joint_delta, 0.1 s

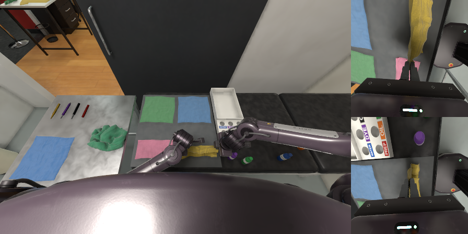R joints 60 63 -102 117 -51 -37 42, 350 -234 143, 18 0 -98, -98 -1 -18, 3. L joints 4 10 -59 101 26 -89 124, 349 -29 143, 18 0 -98, -98 -1 -18, 3. Torso joints 830. Base. Camera 122 -1 828, 52 1 -85, 1 -100 0

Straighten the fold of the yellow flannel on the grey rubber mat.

R501466507449479530502502 L488466550461482507466497 B500500500
